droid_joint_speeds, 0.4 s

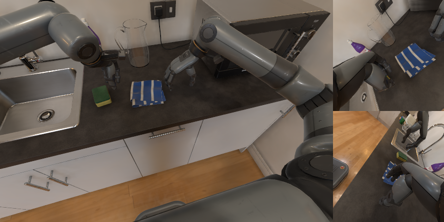R joints 38 64 -27 111 95 -80 -35, 534 -196 104, -1 -9 -100, 17 98 -9, 62, tips 17 8 124, 27 86 125, 6 86 125, -16 86 121. L joints 82 59 -68 100 -108 72 -128, 563 51 150, -9 2 -100, -98 17 9, 20, tips 17 -28 123, 25 -65 125, 6 -65 125, -14 -66 121. Torso joints 709. Camera 121 -20 515, 58 -16 -80, -27 -96 0

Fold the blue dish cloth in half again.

[0.00, 0.00, 0.00, 0.00, 0.00, 0.00, 0.00, 0.36, 0.000, 0.000, 0.000, 0.000, 0.000, 0.000, 0.000, 0.000, 0.000, 0.000, 0.000, 0.000, -0.01, 0.04, 0.01, 0.05, 0.01, 0.01, 0.01, 0.79, 0.000, 0.000, 0.000, 0.000, 0.000, 0.000, 0.000, 0.000, 0.000, 0.000, 0.000, 0.000, 0.000]
